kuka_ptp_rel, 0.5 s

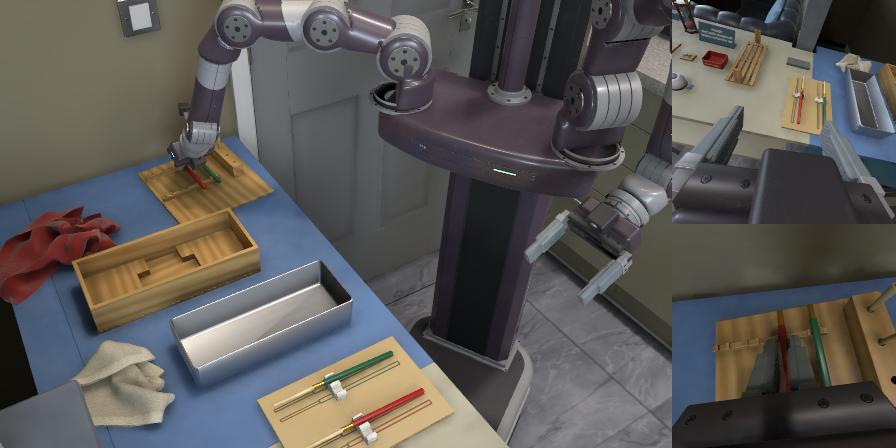R joints 63 70 7 86 -110 32 -24, 192 -702 39, -26 -60 -76, -92 40 0, 16. L joints 42 1 45 130 -70 -61 5, 383 230 277, 79 -39 -47, -44 -90 2, 94. Torso joints 801. Base. Camera 1156 295 971, -66 -38 -65, -50 86 0

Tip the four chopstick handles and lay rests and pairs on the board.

R: PTP_REL {A1 -0.02, A2 0.60, A3 0.01, A4 -0.55, A5 0.06, A6 0.03, A7 -0.03}
R: GRIP(0.0)
